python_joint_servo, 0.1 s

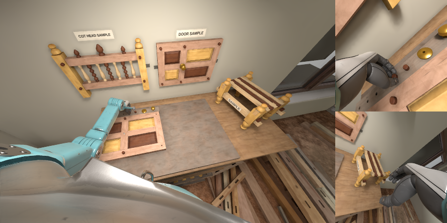R joints 120 87 -113 117 61 -56 45, 470 -426 417, 21 -2 -98, 97 -10 21, 58, tips 15 11 125, 21 84 126, 5 84 126. L joints 19 22 6 66 7 -52 21, 503 473 59, 0 -1 -100, -86 -50 0, 11, tips 15 -34 124, 24 -60 125, 6 -60 125. Torso joints 510. Base. Head 19 50. Camera 93 25 703, 61 21 -77, 33 -95 0
right.servo_j([2.093, 1.512, -1.971, 2.041, 1.073, -0.979, 0.787])
right.gripper.move(0.058)
right.move_thumb(0.015, 0.011, 0.125)
right.move_index(0.021, 0.084, 0.126)
right.move_middle(0.005, 0.084, 0.126)
left.servo_j([0.326, 0.388, 0.108, 1.154, 0.128, -0.906, 0.358])
left.gripper.move(0.011)
left.move_thumb(0.015, -0.034, 0.124)
left.move_index(0.024, -0.060, 0.125)
left.move_middle(0.006, -0.060, 0.125)
torso.move(0.510)
base.move(0.000, 0.000, 0.000)
head.move(0.333, 0.874)

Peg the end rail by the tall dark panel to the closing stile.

right.move_thumb(0.016, 0.011, 0.125)
left.gripper.move(0.000)
left.move_thumb(0.016, -0.041, 0.122)
left.move_index(0.023, -0.056, 0.124)
left.move_middle(0.006, -0.056, 0.123)
head.move(0.332, 0.874)
